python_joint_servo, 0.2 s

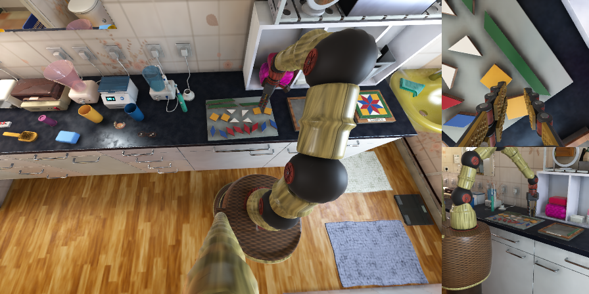R joints 1 19 30 85 0 46 -65, 630 -14 66, 0 0 -100, 90 -44 0, 29. Torso joints 247. Camera 34 196 812, 36 3 -93, 9 -100 0
arm.servo_j([0.024, 0.328, 0.530, 1.482, -0.004, 0.796, -1.141])
arm.gripper.move(0.029)
torso.move(0.247)

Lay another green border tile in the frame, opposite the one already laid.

arm.servo_j([-0.070, 0.330, 0.530, 1.479, 0.006, 0.798, -1.194])
